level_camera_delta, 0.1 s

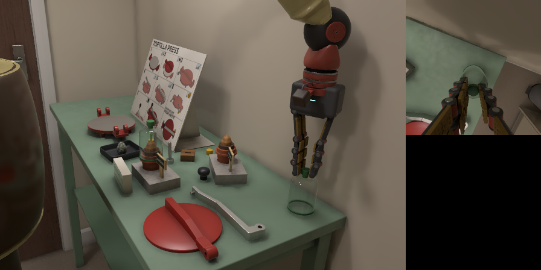R 231 322 663, 1 100 0, 81 -1 -59, 18. Camera 431, 1 36 93, 100 -3 0

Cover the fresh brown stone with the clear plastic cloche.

R501474500500500500495
